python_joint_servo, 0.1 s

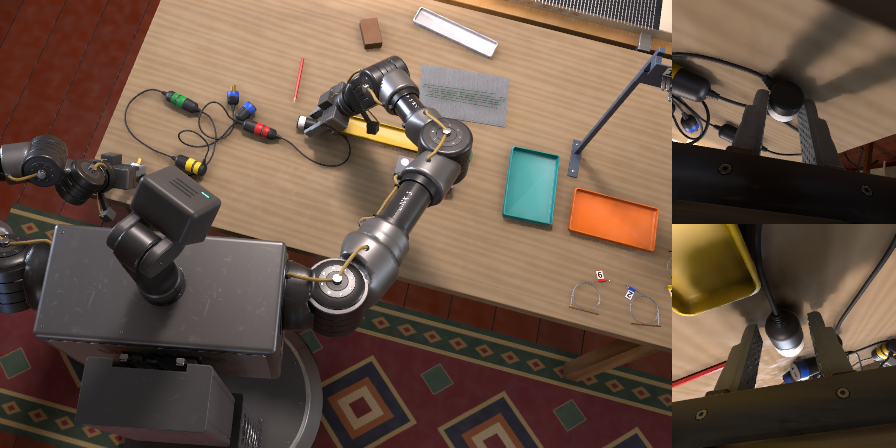R joints 76 35 -96 71 -52 23 52, 590 -193 22, -3 59 -81, -97 16 16, 42. L joints 54 52 -85 132 -45 -55 131, 437 206 24, 53 -27 -81, 17 96 -21, 27. Torso joints 713. Base. Camera -220 -224 1571, 34 -2 -94, 7 -100 5
right.servo_j([1.321, 0.604, -1.681, 1.243, -0.909, 0.407, 0.903])
right.gripper.move(0.042)
left.servo_j([0.940, 0.913, -1.491, 2.298, -0.784, -0.955, 2.295])
left.gripper.move(0.027)
torso.move(0.713)
base.move(0.000, 0.000, 0.000)

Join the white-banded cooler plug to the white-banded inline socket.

right.gripper.move(0.002)
left.servo_j([0.940, 0.913, -1.492, 2.297, -0.785, -0.955, 2.294])
left.gripper.move(0.000)
